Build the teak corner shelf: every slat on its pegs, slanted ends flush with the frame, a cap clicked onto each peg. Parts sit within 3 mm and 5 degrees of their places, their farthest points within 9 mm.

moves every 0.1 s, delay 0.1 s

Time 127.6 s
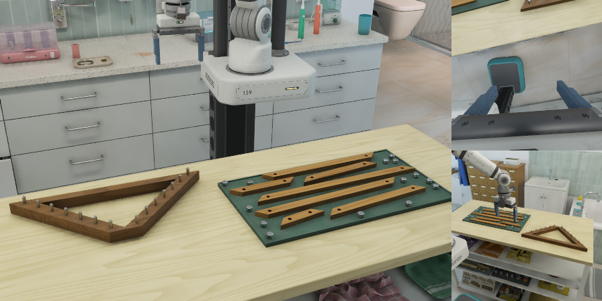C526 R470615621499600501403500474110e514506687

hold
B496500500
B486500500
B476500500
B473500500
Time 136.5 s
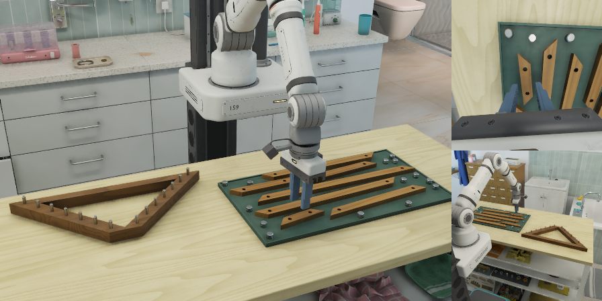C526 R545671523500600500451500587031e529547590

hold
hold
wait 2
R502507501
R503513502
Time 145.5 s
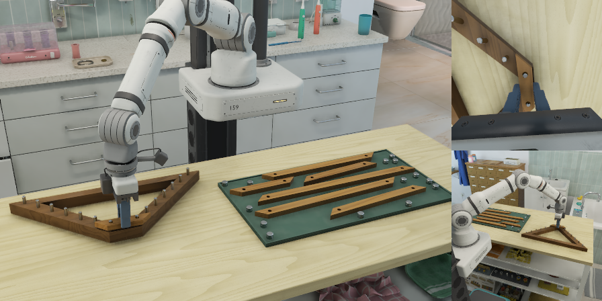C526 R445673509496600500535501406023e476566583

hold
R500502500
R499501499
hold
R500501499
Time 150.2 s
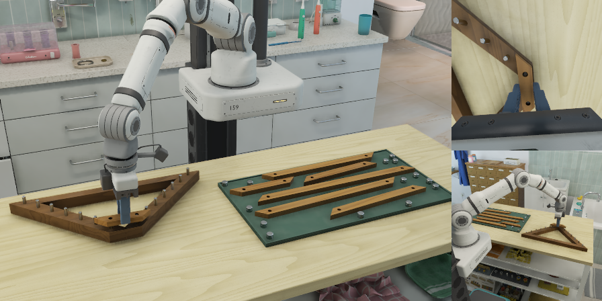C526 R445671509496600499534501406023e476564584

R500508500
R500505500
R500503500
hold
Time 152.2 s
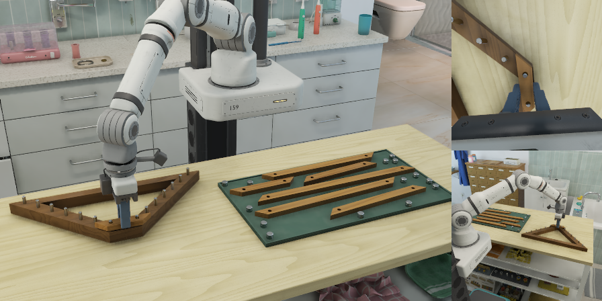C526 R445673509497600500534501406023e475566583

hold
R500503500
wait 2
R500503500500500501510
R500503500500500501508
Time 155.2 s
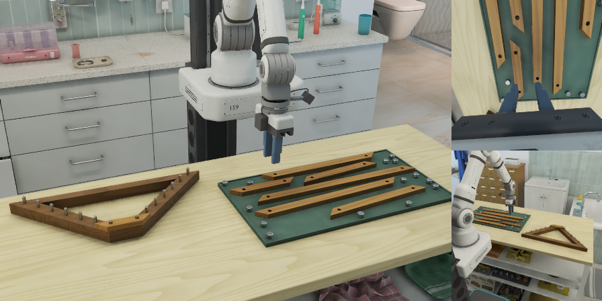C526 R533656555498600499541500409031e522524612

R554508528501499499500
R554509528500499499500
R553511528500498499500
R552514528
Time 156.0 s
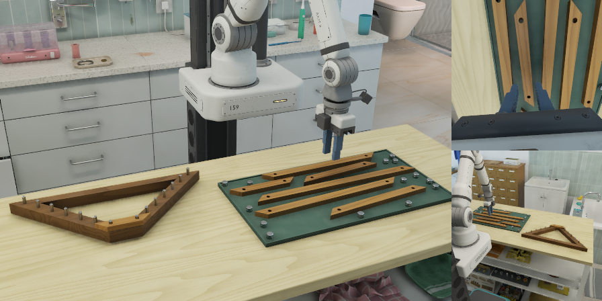C526 R574666576499600500544500410031e546528617

R509515504
R502508501
hold
hold
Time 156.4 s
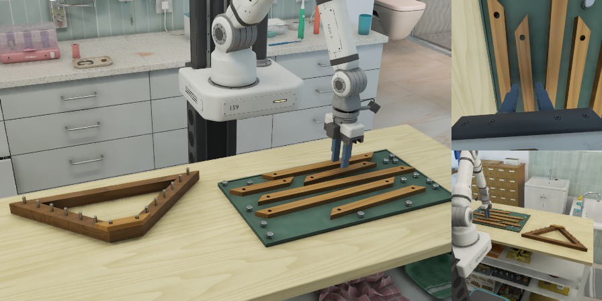C526 R580673579499600500544501410031e552532615

hold
R500506500
R500512500
R500516501
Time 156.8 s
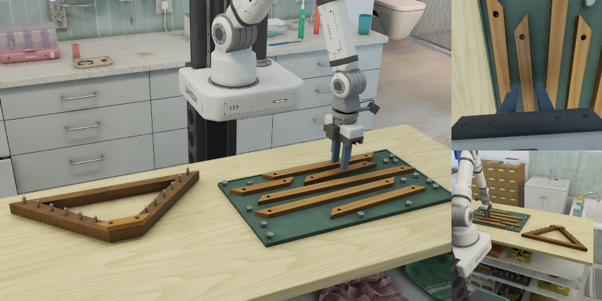C526 R580674579500600500544500410031e552533614

R500514500
R500511500
R500507500
hold
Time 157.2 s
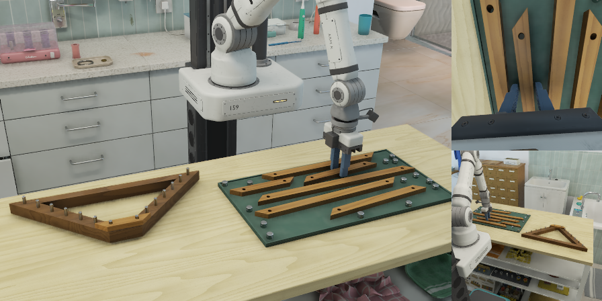C526 R580680579500600500544500410031e554537611

hold
hold
R500500500500500500469
hold
hold
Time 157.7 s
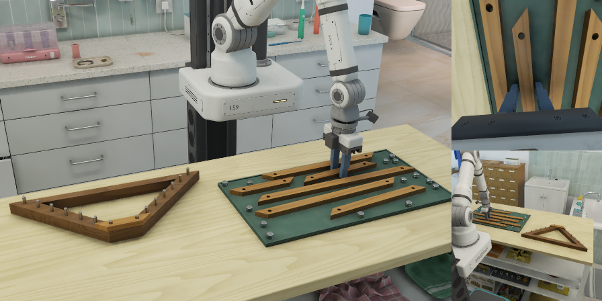C526 R580680579500600500544500410028e555537611

hold
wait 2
R497489499500502500500
R493479497500505500500
R480473492500513500500
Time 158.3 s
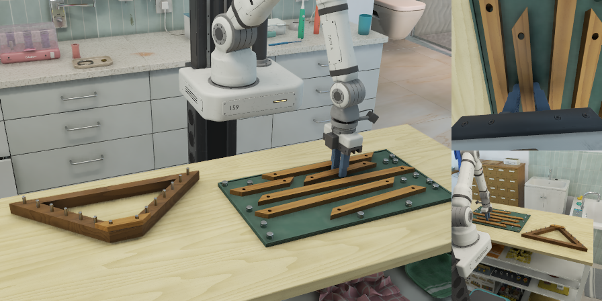C526 R579679579500600500544501410023e554536611

R468476488500521500500
R459481483500527500500
R455485482500529500500
R453488481500531500500
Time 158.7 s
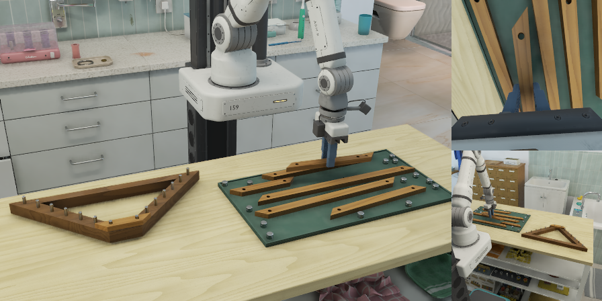C526 R569670574500600500520500402023e544529613

R453490481500531500500
R453492481500531501500
R454493481500530501500
R454494481500531501500
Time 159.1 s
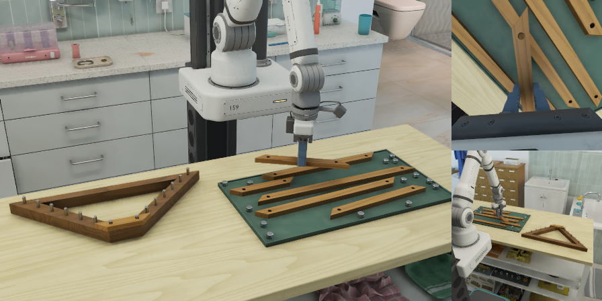C526 R550665567500600500477500403023e532526611

R453495481500531500500
R453495481500531500500
R453496481500530500500
R454496481500530501500
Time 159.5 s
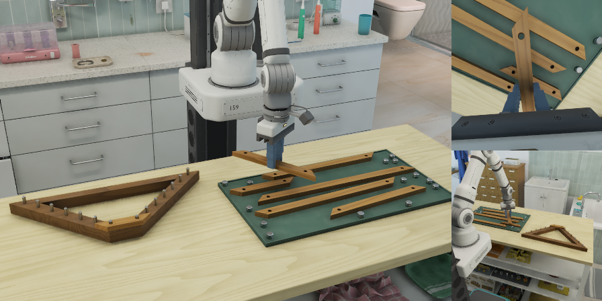C526 R531663559501600500439501421023e521526609

R454497481500531501500
R454497481500531501500
R453498481499531500500
R453498481499530500500
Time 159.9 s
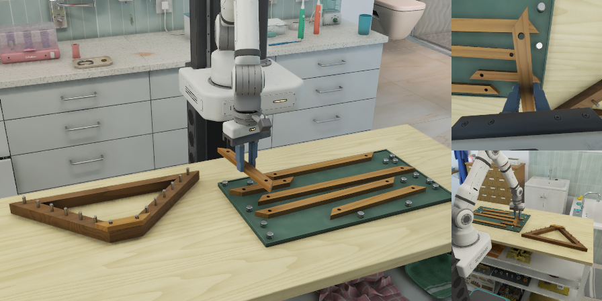C526 R513662552500600500411500454023e511527606

R453498481500530500500
R454498481500531501500
R454499481500531501500
R454499482500531500500
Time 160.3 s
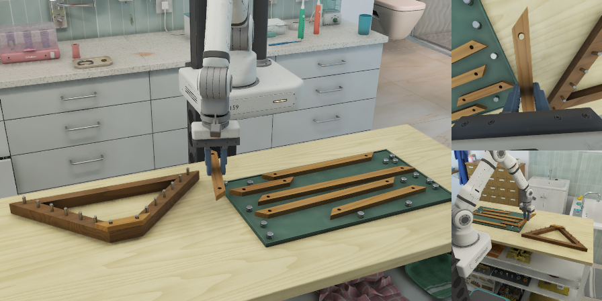C526 R494662544500600500400500495023e501530603

R454500481500530500500
R453500481500530500500
R454501481500530501500
R454501481500531500500
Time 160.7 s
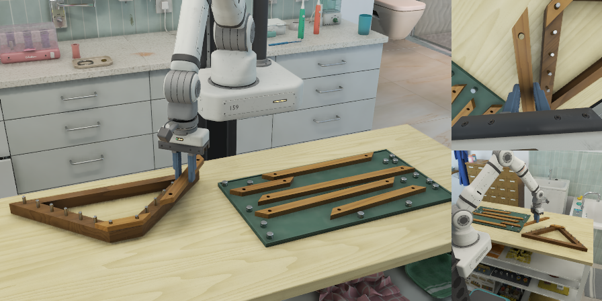C526 R475662537500600500407500537023e491535599

R454501481500531500500
R453502481499531500500
R454503481500530501500
R457505483500528501500
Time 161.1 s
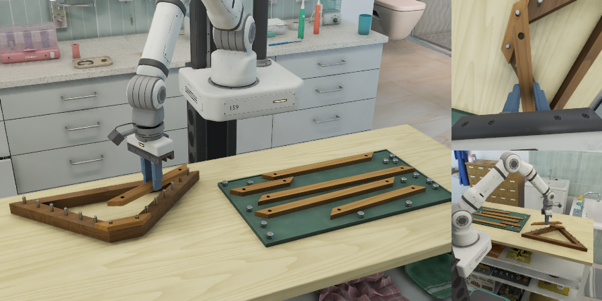C526 R457662529500600500431500572023e481543596

R462506484500525501500
R472509489499519500500
R482510493500512500500
R492507497
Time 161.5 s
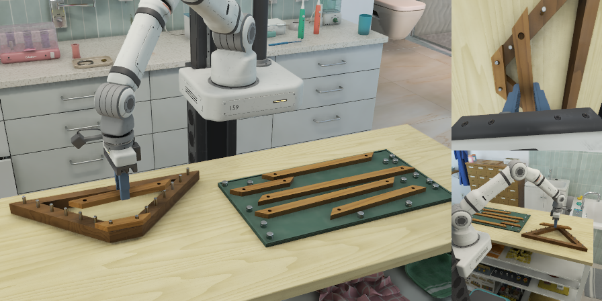C526 R441665523499600500460499592023e473552592

hold
hold
hold
hold
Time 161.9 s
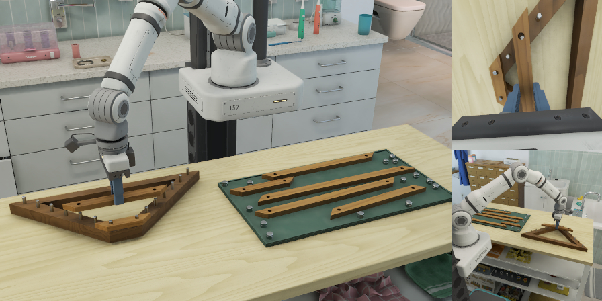C526 R439667522499600501464499593023e472554591

R501503499500501500500
R501505499
R501506499500501500500
R500505500
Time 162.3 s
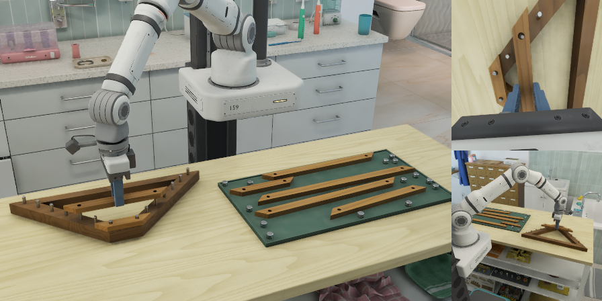C526 R439668522499600501465499594023e472555591

R500503500
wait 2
R501500500
R501501501
hold
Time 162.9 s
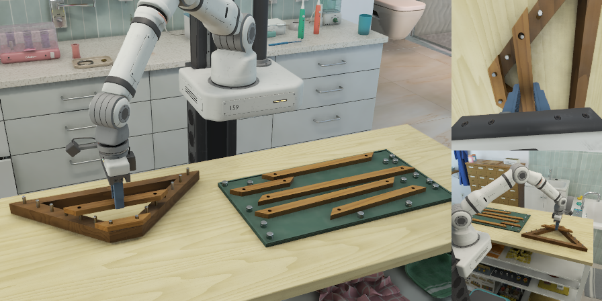C526 R439669522499600501465499594023e472556590

R500501501
R499501500
R499504500
R500506500
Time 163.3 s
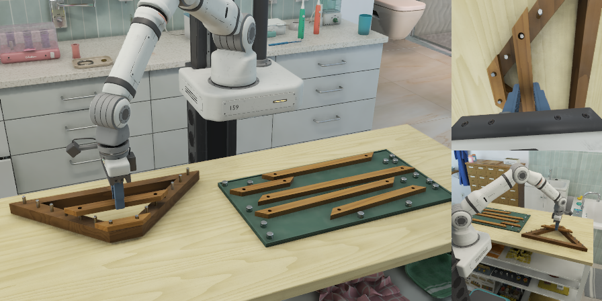C526 R440670522499600501465499594023e472556590

R501509500
R501509500
R500508500
R500505500
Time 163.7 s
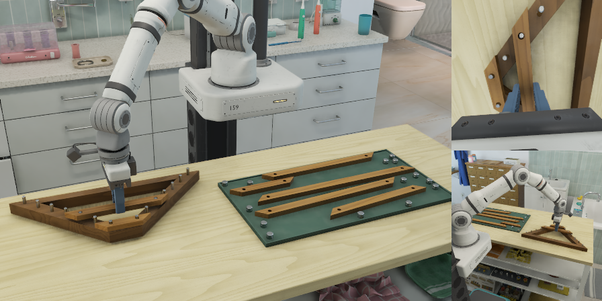C526 R440673522499600501465499594023e472558589

hold
hold
R500501500500500500510
R500501500500500500508
hold
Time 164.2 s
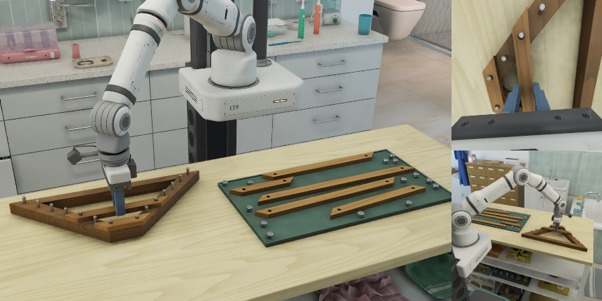C526 R440674522499600500465499594023e471558589

hold
hold
hold
R500494500
R501485500
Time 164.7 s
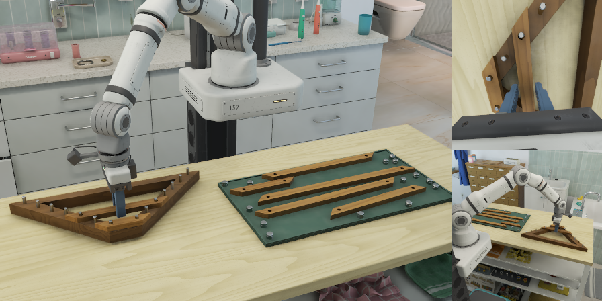C526 R440675522499600501465499594031e471559589

R509478505
R522476512
R536477518
R545481522
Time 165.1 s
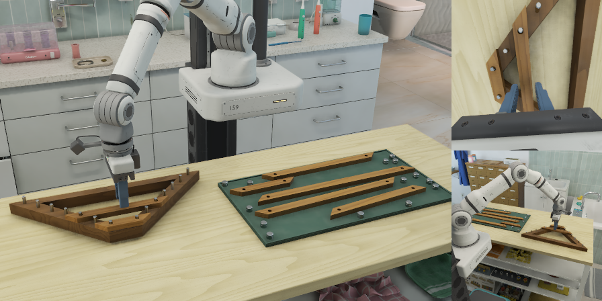C526 R443668524499600500465499594031e474552592

R550486526
R551490527
R552492526
R552494526
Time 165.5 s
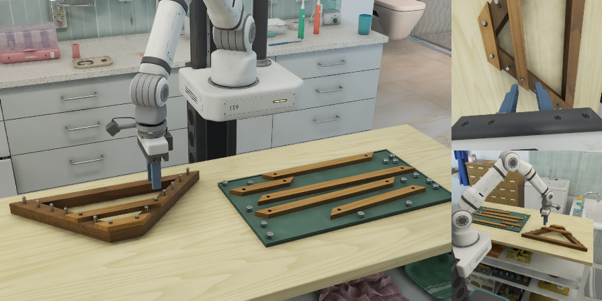C526 R462661533499600500465500594031e485539598

R552495526
R551496527500499500500
R551497526
R552498526
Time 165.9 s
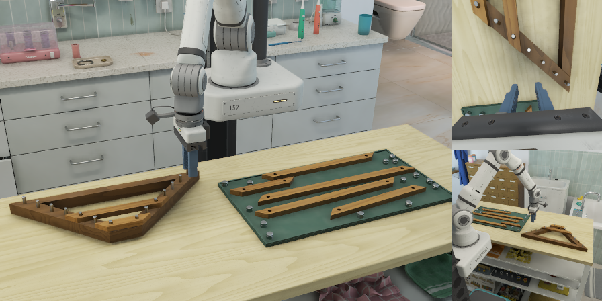C526 R483659544499600500465500593031e496530604

R552499526
R552500526
R551501527
R551501527500499499500
